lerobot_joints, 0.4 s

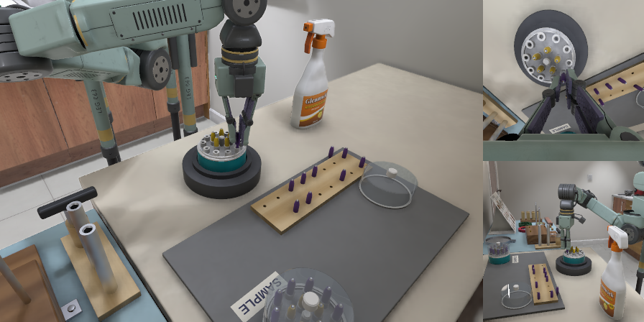R joints 47 111 -67 120 -60 98 -88, 570 124 125, 0 0 -100, 22 98 0, 9. Torso joints 618. Base. Camera 1065 -94 456, -73 34 -60, 40 92 2
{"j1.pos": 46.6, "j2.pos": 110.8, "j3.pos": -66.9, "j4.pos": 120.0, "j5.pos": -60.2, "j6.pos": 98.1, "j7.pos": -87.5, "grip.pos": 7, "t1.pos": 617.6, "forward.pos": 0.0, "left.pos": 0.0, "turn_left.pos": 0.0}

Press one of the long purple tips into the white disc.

{"j1.pos": 46.6, "j2.pos": 110.1, "j3.pos": -68.1, "j4.pos": 120.8, "j5.pos": -61.5, "j6.pos": 97.2, "j7.pos": -87.3, "grip.pos": 0, "t1.pos": 617.3, "forward.pos": 0.1, "left.pos": 0.0, "turn_left.pos": 0.0}
